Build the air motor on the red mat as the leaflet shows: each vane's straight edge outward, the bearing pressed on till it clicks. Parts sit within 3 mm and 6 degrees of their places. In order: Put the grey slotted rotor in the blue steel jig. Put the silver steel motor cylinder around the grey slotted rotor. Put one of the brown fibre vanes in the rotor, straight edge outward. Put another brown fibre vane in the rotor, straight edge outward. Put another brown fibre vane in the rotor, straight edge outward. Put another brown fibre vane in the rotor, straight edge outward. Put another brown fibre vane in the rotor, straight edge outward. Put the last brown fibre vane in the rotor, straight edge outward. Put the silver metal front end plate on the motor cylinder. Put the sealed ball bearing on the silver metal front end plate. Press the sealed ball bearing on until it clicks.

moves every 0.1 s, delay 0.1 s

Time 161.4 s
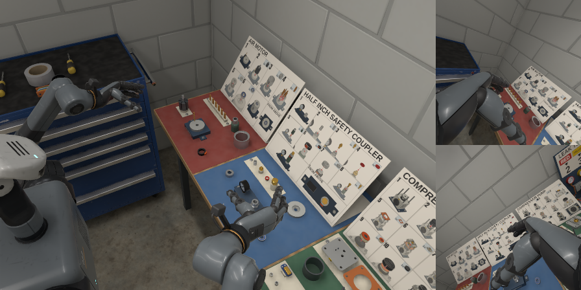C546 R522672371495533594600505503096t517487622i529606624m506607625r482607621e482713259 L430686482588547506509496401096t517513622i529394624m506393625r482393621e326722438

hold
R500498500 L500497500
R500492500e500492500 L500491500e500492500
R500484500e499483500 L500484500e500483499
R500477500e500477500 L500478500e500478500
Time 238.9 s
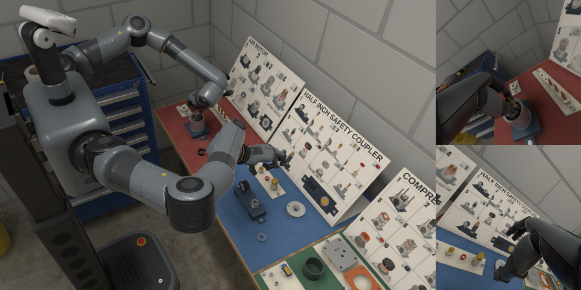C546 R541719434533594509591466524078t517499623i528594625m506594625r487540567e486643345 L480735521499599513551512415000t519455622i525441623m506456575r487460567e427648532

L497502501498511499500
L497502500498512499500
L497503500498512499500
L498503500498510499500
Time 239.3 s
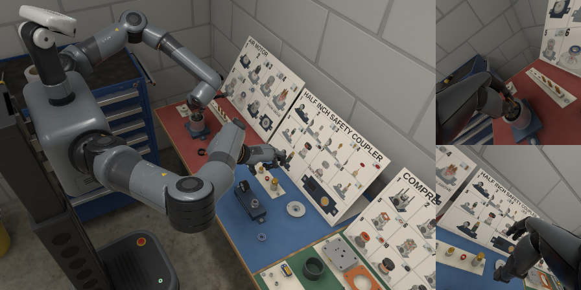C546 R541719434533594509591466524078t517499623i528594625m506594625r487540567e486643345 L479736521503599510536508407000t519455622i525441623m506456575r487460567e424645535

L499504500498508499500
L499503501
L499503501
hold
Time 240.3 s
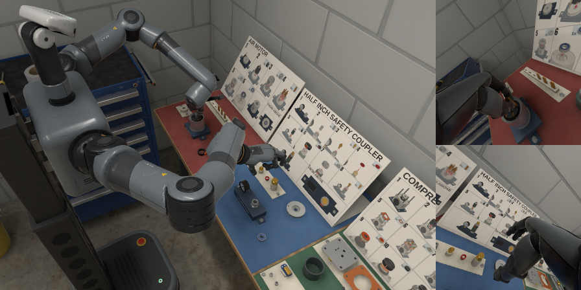C546 R541719434533594509591466524078t517499623i528594625m506594625r487540567e486643345 L478738521504600508528506404000t519455622i525441623m506456575r487460567e422645536

L499501499500503501500
L500502499500502500500
L500503499
L499503500500501500500
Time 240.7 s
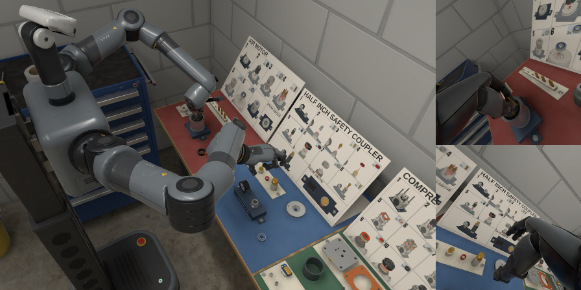C546 R541719434533594509591466524078t517499623i528594625m506594625r487540567e486643345 L478739521504600507525506403000t519455622i525441623m506456575r487460567e422645536

L500502500
L500501500
hold
hold
hold
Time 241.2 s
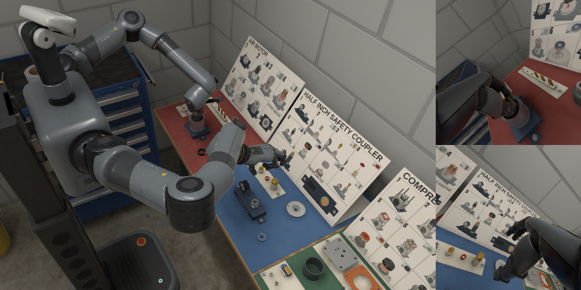C546 R541719434533594509591466524078t517499623i528594625m506594625r487540567e486643345 L478739521504600507525506403000t519455622i525441623m506456575r487460567e422645536

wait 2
L500502500
L500503501
L499504501
L500503501
L500502500
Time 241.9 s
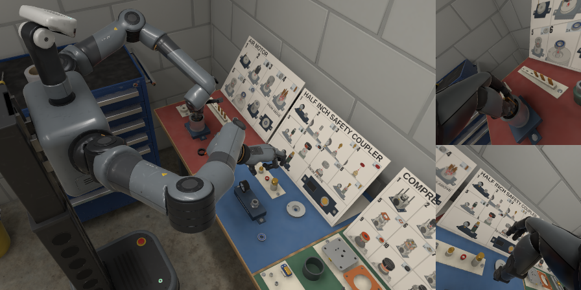C546 R541719434533594509591466524078t517499623i528594625m506594625r487540567e486643345 L478741521503600507525506403000t519455622i525441623m506456575r487460567e422646536

hold
hold
Lt498503501i500501500
Lt497504501i500501500
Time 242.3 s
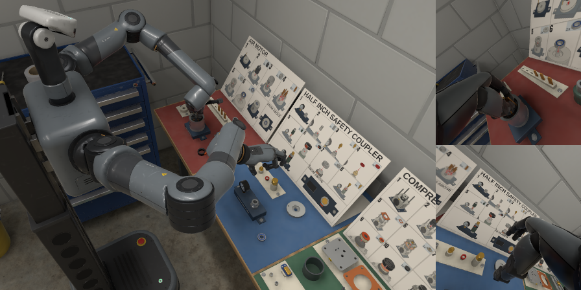C546 R541719434533594509591466524078t517499623i528594625m506594625r487540567e486643345 L478741521504600507525506403000t519455622i525441623m506456575r487460567e423646536

Lt496505501i500501500
hold
Lt501500500
Lt502498500
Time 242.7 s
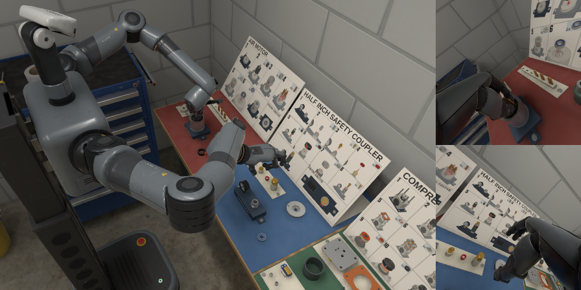C546 R541719434533594509591466524078t517499623i528594625m506594625r487540567e486643345 L478741521504600507525506403000t517459623i525441624m506456575r487460567e423646536

Lt502497500
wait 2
Lt501499499
Lt501501500
Lt501502500
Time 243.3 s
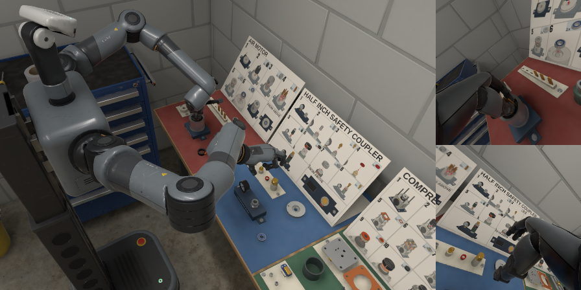C546 R541719434533594509591466524078t517499623i528594625m506594625r487540567e486643345 L478741521504600507525506403000t517458623i525441624m506456575r487460567e423646536

Lt501503500
Li500499500
Lt499500500i500499500
Lt499499500i500501500
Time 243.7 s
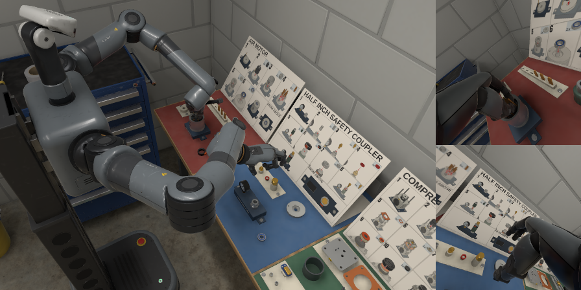C546 R541719434533594509591466524078t517499623i528594625m506594625r487540567e486643345 L478741521504600507525506403000t518460623i525441624m506456575r487460567e423646536

Li500501500
Lt500501500
Lt500501500
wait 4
L500500501
hold
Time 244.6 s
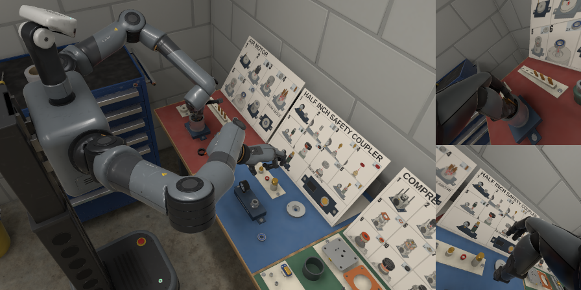C546 R541719434533594509591466524078t517499623i528594625m506594625r487540567e486643345 L478741521504600507525506403000t517460623i525441624m506456575r487460567e422646536

L500500501
L500500501t500501500
Lt500502500
hold
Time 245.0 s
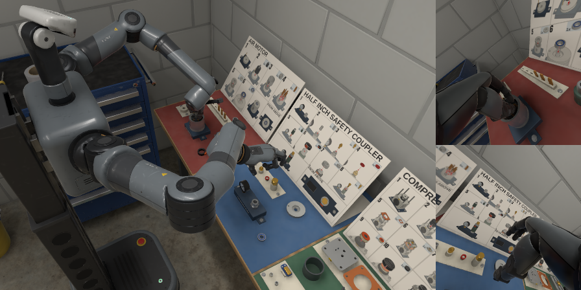C546 R541719434533594509591466524078t517499623i528594625m506594625r487540567e486643345 L478741522504600507525506403000t517461623i525441624m506456575r487460567e422646536

hold
hold
Lt501494499
hold
hold
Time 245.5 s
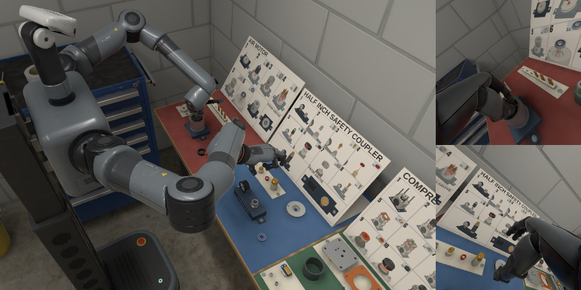C546 R541719434533594509591466524078t517499623i528594625m506594625r487540567e486643345 L478741522504600507525506403000t518458623i525441624m506456575r487460567e422646536

hold
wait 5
L500496500t498515501i500495501
L500491500
L500484501500501500500t499512501
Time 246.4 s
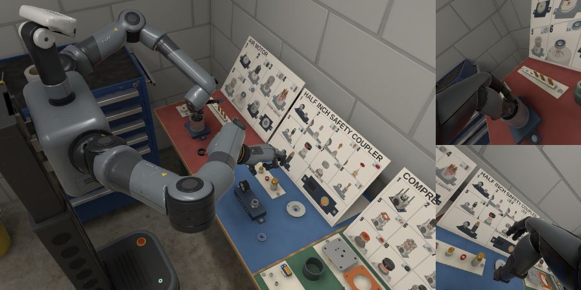C546 R541719434533594509591466524078t517499623i528594625m506594625r487540567e486643345 L478740522504600507525506403000t517463623i525439624m506456575r487460567e422645537

L501479503500503500500
L506479511500509500500
L513482520501516500500
L518492529502523500500
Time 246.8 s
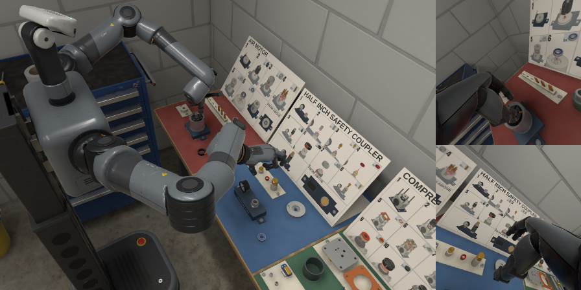C546 R541719434533594509591466524078t517499623i528594625m506594625r487540567e486643345 L480732525505600507515506401008t517471624i525436625m506456575r487460567e417640539

L523501536502529500500
L523511538502530500500
L522519536502528500500
L519526531502525499500
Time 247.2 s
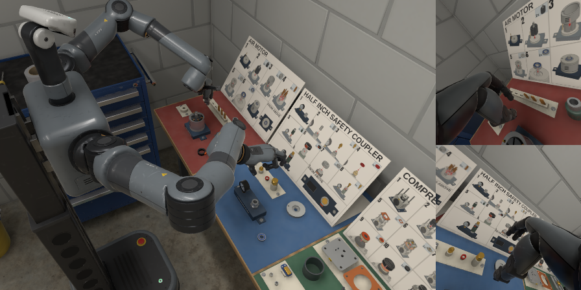C546 R541719434533594509591466524078t517499623i528594625m506594625r487540567e486643345 L490734540508599507474509404009t517471624i525436625m506456575r487460567e410640543

L517529527502522499500
L513529521502517499500
L509525515502513499500
L505520508501507499500
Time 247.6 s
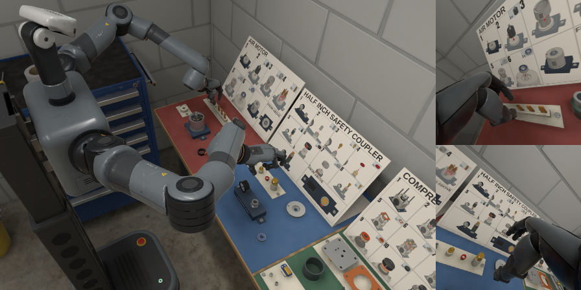C546 R541719434533594509591466524078t517499623i528594625m506594625r487540567e486643345 L497746550511599507447511416009t517471624i525436625m506456575r487460567e409647545

L502515503
L501509500
L500505500
L499503500
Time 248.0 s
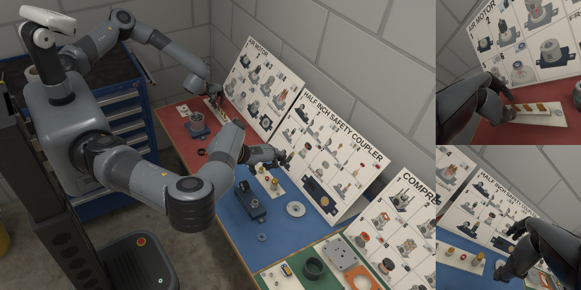C546 R541719434533594509591466524078t517499623i528594625m506594625r487540567e486643345 L498751551512599506444512418009t517471624i525436625m506456575r487460567e411650545

hold
L500500500
hold
hold
hold
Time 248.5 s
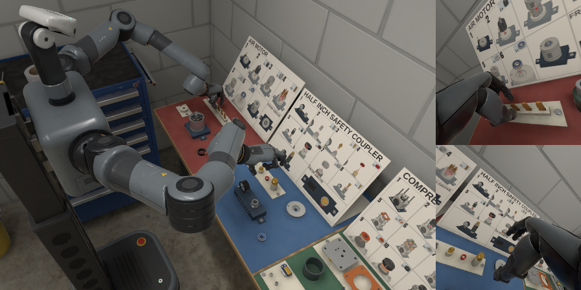C546 R541719434533594509591466524078t517499623i528594625m506594625r487540567e486643345 L498752551512599507444512418009t517471624i525436625m506456575r487460567e411650545

L499500498500501500500
L498500497
L498499497
L499499497
L499500497
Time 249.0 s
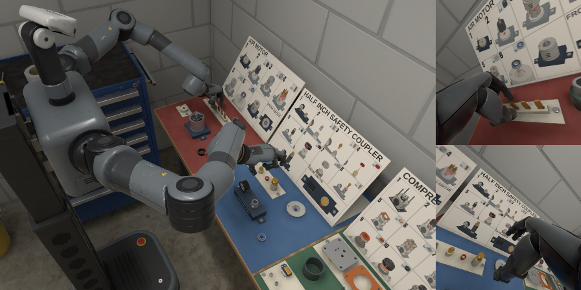C546 R541719434533594509591466524078t517499623i528594625m506594625r487540567e486643345 L498752550512599506444512418009t517471624i525436625m506456575r487460567e410649545

hold
L500500500
hold
hold
hold
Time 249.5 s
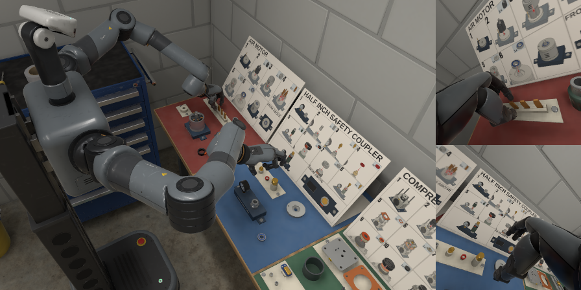C546 R541719434533594509591466524078t517499623i528594625m506594625r487540567e486643345 L497752550512599506444512418009t517471624i525436625m506456575r487460567e411650545

L500501500
L500502501
L500502502
L500503503
L500503503
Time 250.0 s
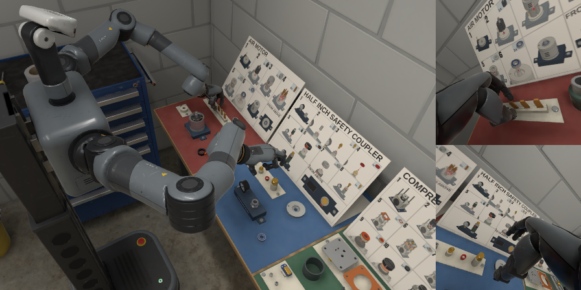C546 R541719434533594509591466524078t517499623i528594625m506594625r487540567e486643345 L498753550512599506444512418009t517471624i525436625m506456575r487460567e411650545

L500502502
hold
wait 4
Lt500493499i500505498
hold
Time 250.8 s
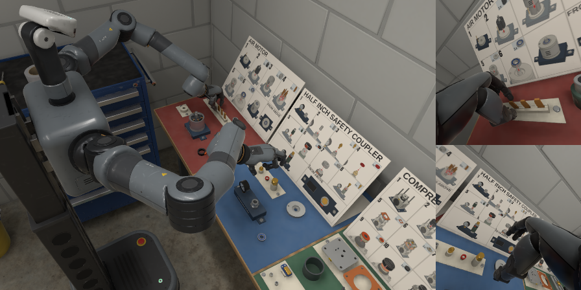C546 R541719434533594509591466524078t517499623i528594625m506594625r487540567e486643345 L498753551512599506444512418008t517471624i525436625m506456575r487460567e411651545

Lt500493499i500505498
Lt501493499i500505498
Lt501493499i500505498
Lt501493499i500505498
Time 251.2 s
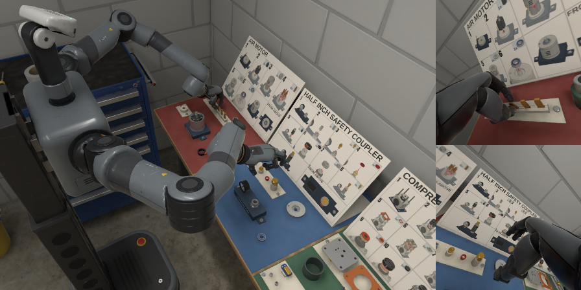C546 R541719434533594509591466524078t517499623i528594625m506594625r487540567e486643345 L498753551512599506444512418000t517462622i524443622m506456575r487460567e411651545

Lt501493499i500505498
Lt501492498
Lt502490497
Lt503488495
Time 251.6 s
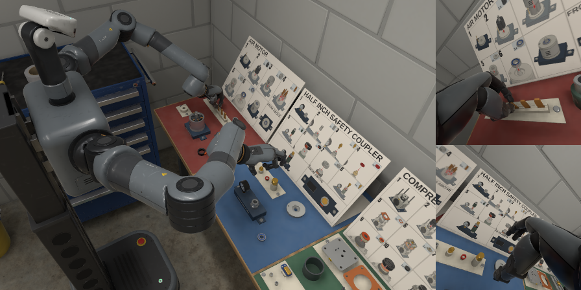C546 R541719434533594509591466524078t517499623i528594625m506594625r487540567e486643345 L498753551512599506444512418000t517458622i524444622m506456575r487460567e411651545

Lt503488495
Lt503488495
Lt503488495
L500497500
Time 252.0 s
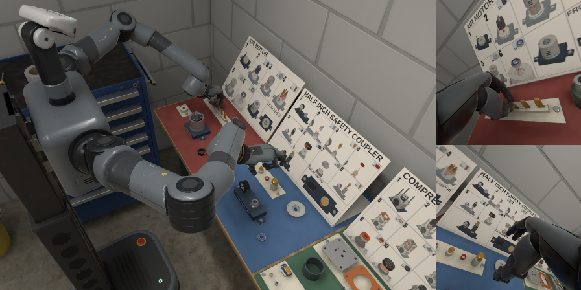C546 R541719434533594509591466524078t517499623i528594625m506594625r487540567e486643345 L498753551512599506444512418000t518456621i525442622m506456575r487460567e411651545

L500494500500499500500
L498488498499493499500
L496482496497486499500
L494475494495474499500e505489495
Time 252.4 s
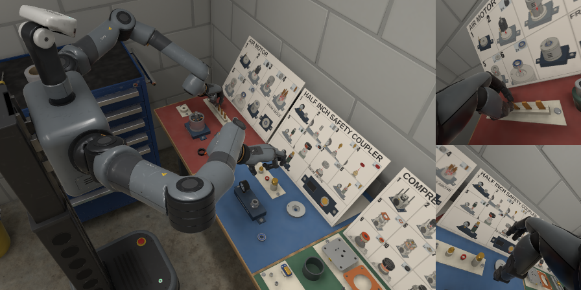C546 R541719434533594509591466524078t517499623i528594625m506594625r487540567e486643345 L497749551512599506450512414000t518455621i525442622m506456575r487460567e410648545

L492470491493463498500e510490492
L491467489493455498500e513492490
L489467488492451499500e515496489
L488468488491449500500e516500489
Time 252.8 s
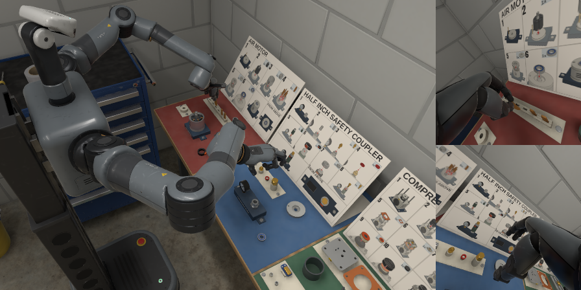C546 R541719434533594509591466524078t517499623i528594625m506594625r487540567e486643345 L493736547512599503505503400000t518455621i525442622m506456575r487460567e415645542

L488473488491449500500e516502489
L488479488492448500500e516507490
L488487488492449501500
L488494488492448502500
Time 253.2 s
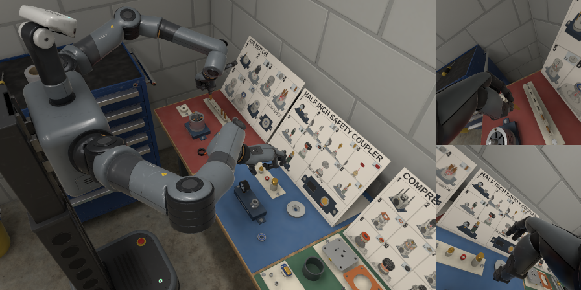C546 R541719434533594509591466524078t517499623i528594625m506594625r487540567e486643345 L488726542510599500573492432000t518455621i525442622m506456575r487460567e421647538

L488498488493448502500
L488500488493449503500
L488500489493449503500
L488500489493448503500
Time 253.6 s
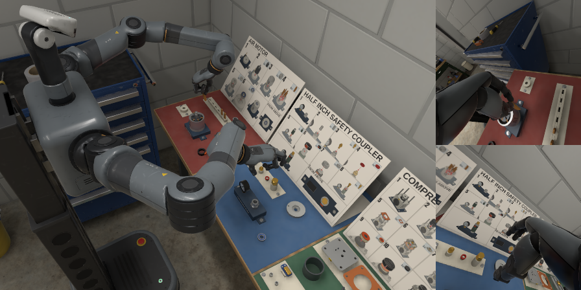C546 R541719434533594509591466524078t517499623i528594625m506594625r487540567e486643345 L484724537507600496600493502000t518455621i525442622m506456575r487460567e422656538

L488500489493448503500
L488500489494448504500
L487500489494448504500
L487500489494448504500e456505524
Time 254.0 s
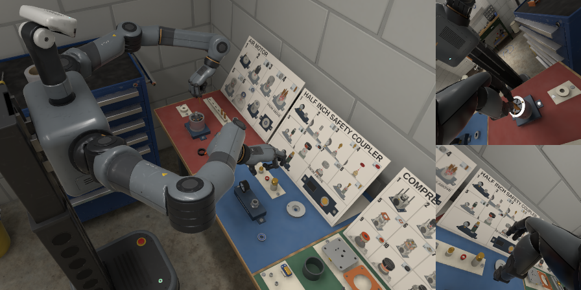C546 R541719434533594509591466524078t517499623i528594625m506594625r487540567e486643345 L479723532505600493570502571000t518455621i525442622m506456575r487460567e410662546

L488500489494449505500e453501521
L489501489494451506500
L489503490495454505500
L491508492496462504500
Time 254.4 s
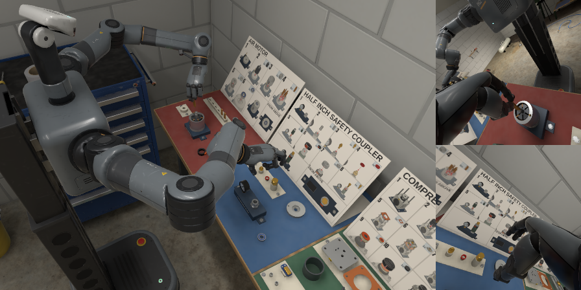C546 R541719434533594509591466524078t517499623i528594625m506594625r487540567e486643345 L474723527502599488503511599000t518455621i525442622m506456575r487460567e390662554

L494513494497472503500
L496516496498482502500
L498517498499489501500
L499513499499494501500
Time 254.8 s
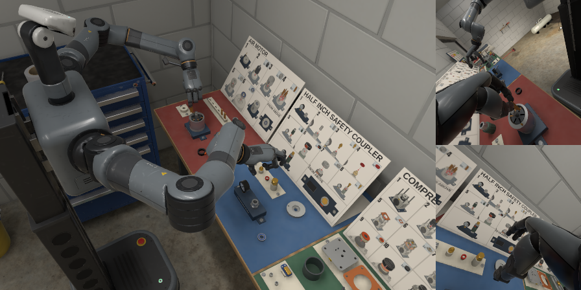C546 R541719434533594509591466524078t517499623i528594625m506594625r487540567e486643345 L471728525502599486466514593000t518455621i525442622m506456575r487460567e381663555

L499508499499497500500
hold
L499501500
hold
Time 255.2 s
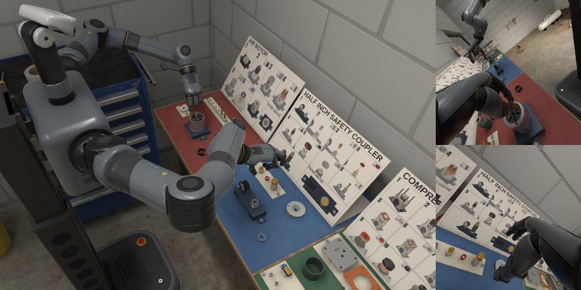C546 R541719434533594509591466524078t517499623i528594625m506594625r487540567e486643345 L471731524502599485462514591000t518455621i525442622m506456575r487460567e381663555

hold
hold
L501500501501500500500
L502501502502500501500
L504501502502501501500
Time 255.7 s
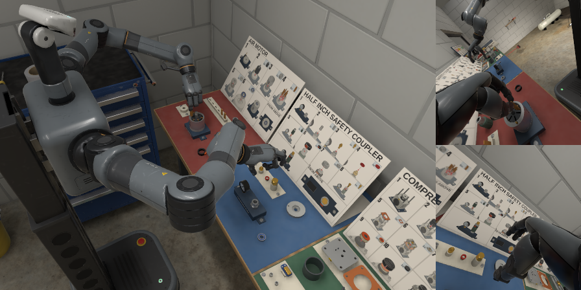C546 R541719434533594509591466524078t517499623i528594625m506594625r487540567e486643345 L471731525502599487462513592000t518455621i525442622m506456575r487460567e381663555

L504502502502501501500
L503502502
L501502501501500501500
hold
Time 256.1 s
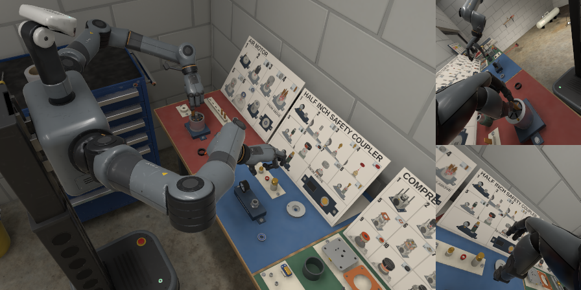C546 R541719434533594509591466524078t517499623i528594625m506594625r487540567e486643345 L473732526500599489463511592000t518455621i525442622m506456575r487460567e383664555

hold
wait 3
L500500500499500499500
L499501500497501498500
L499503500
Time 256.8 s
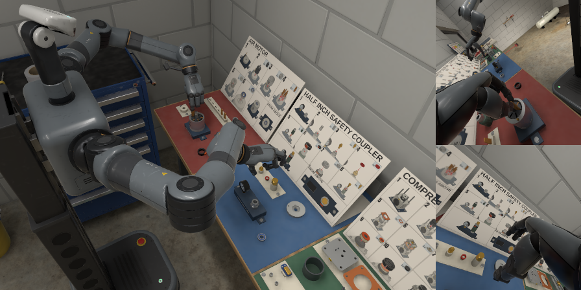C546 R541719434533594509591466524078t517499623i528594625m506594625r487540567e486643345 L473732526501599488463512592000t518455621i525442622m506456575r487460567e383664555

L499504500499500499500
L500503500
L500502500
hold
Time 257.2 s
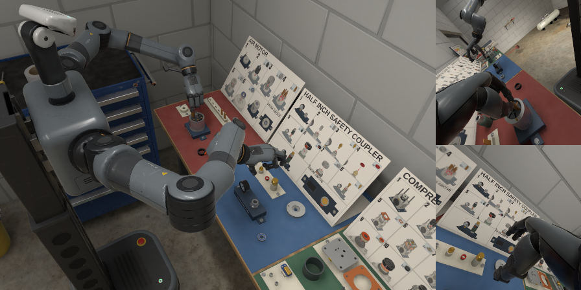C546 R541719434533594509591466524078t517499623i528594625m506594625r487540567e486643345 L472734526502599486464514592000t518455621i525442622m506456575r487460567e383665555

hold
hold
L500503500
L500506500
L500509500
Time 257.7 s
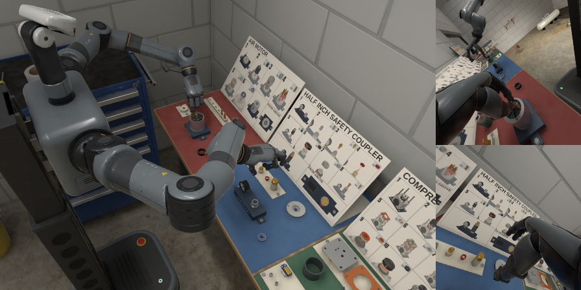C546 R541719434533594509591466524078t517499623i528594625m506594625r487540567e486643345 L472735526502599486464514592000t518455621i525442622m506456575r487460567e383666555

L499510500
L499509500
L500506500
L500503500
